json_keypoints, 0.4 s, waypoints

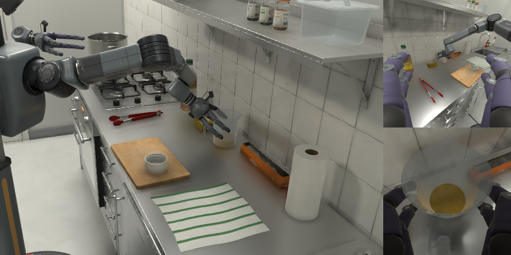R 598 -681 84, 28 -73 -63, -93 -36 0, 120, tips 22 -71 177, 22 69 177, -22 69 177, -22 -69 177. L 521 48 379, 7 -100 -7, -100 -7 5, 151, tips 22 88 176, 22 -88 176, -22 -88 176, -22 88 176. Camera -1006 -1145 837, 85 32 -42, 37 -93 3
{"right": {"points": [565.1, -594.2, 159.2, 663.8, -656.3, 83.4, 532.8, -706.7, 84.1], "thumb": [22.1, -71.0, 176.7], "index": [22.1, 68.6, 177.0], "middle": [-22.1, 68.6, 177.0], "ring": [-22.1, -68.7, 177.0]}, "left": {"points": [512.9, 166.9, 387.9, 435.9, 41.3, 383.9, 606.5, 53.7, 375.0], "thumb": [22.1, 87.7, 175.9], "index": [22.1, -87.7, 175.8], "middle": [-22.1, -87.7, 175.8], "ring": [-22.1, 87.7, 175.8]}}

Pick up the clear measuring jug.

{"right": {"points": [565.8, -597.9, 155.6, 667.3, -658.6, 80.1, 531.7, -711.4, 80.3], "thumb": [22.1, -71.0, 175.9], "index": [22.1, 70.5, 175.8], "middle": [-22.1, 70.5, 175.8], "ring": [-22.1, -70.6, 175.8]}, "left": {"points": [512.4, 167.3, 388.2, 435.3, 41.7, 384.2, 606.0, 54.1, 375.4]}}
